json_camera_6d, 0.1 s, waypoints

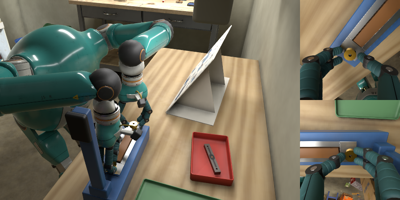R -101 165 652, -2 84 55, -22 53 -82, 16, tips 0 -18 145, 12 15 146, -12 15 146. L -53 69 796, -1 83 55, -94 18 -30, 30, tips 0 24 145, 12 -23 147, -12 -23 146. Base. Camera 588, 2 -84 -55
{"right": {"position": [-0.101, 0.165, 0.652], "rotation": [0.975, 0.137, -0.175, -0.221, 0.530, -0.819], "gripper": 0.016, "thumb": [0.000, -0.018, 0.145], "index": [0.012, 0.015, 0.146], "middle": [-0.012, 0.015, 0.146]}, "left": {"position": [-0.053, 0.069, 0.796], "rotation": [0.349, 0.521, -0.779, -0.937, 0.181, -0.298], "gripper": 0.030, "thumb": [0.000, 0.024, 0.145], "index": [0.012, -0.023, 0.147], "middle": [-0.012, -0.023, 0.146]}, "base": [0.000, 0.000, 0.000]}

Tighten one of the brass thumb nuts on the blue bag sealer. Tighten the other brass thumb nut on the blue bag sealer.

{"right": {"position": [-0.101, 0.165, 0.651], "rotation": [0.975, 0.137, -0.177, -0.224, 0.528, -0.819], "gripper": 0.002, "thumb": [0.000, 0.003, 0.135], "index": [0.012, 0.001, 0.140], "middle": [-0.012, 0.002, 0.140]}, "left": {"position": [-0.053, 0.070, 0.795], "rotation": [0.909, 0.238, -0.343, -0.418, 0.493, -0.764], "gripper": 0.022, "thumb": [0.000, 0.019, 0.145], "index": [0.012, -0.018, 0.147], "middle": [-0.012, -0.019, 0.147]}, "base": [0.000, 0.000, 0.000]}
